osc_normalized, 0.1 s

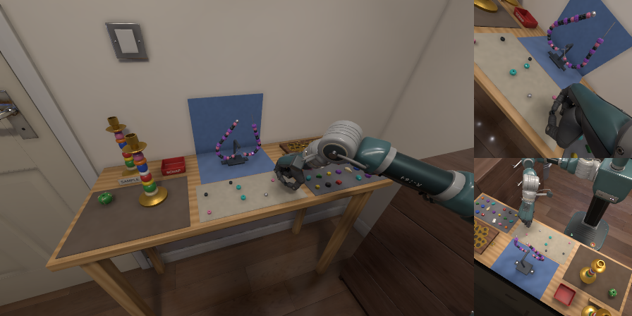R 472 -299 34, 0 -3 -100, 97 24 -1, 1, tips 17 34 106, 19 57 108, 7 44 68, -10 41 60, -21 39 55. Base. Head -18 33. Camera 136 -32 402, 80 -25 -55, -30 -95 0

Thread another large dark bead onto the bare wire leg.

[0.031, 0.034, 0.138, -0.028, 0.002, 0.000, 1.00, 0.000, 0.000, 0.000, 0.000, 0.000, 0.000, 0.000, 0.000, 0.000, 0.000, 0.000, 0.000, 0.000, 0.000, 0.000, 0.000, 0.000, 0.000, 0.000, 0.000]
